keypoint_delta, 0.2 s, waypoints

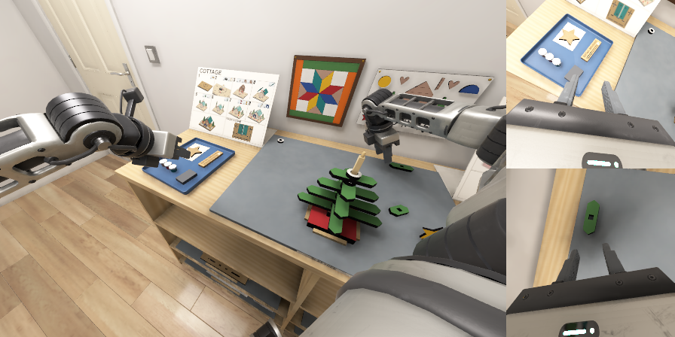R 464 344 496, 50 87 -3, -5 0 -100, 44. L -197 245 361, 13 70 70, 98 0 -18, 44. Base. Head -31 39. Camera 404, 0 63 77, 100 0 0

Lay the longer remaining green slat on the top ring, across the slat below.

R533501503508500480488500483 B500500500
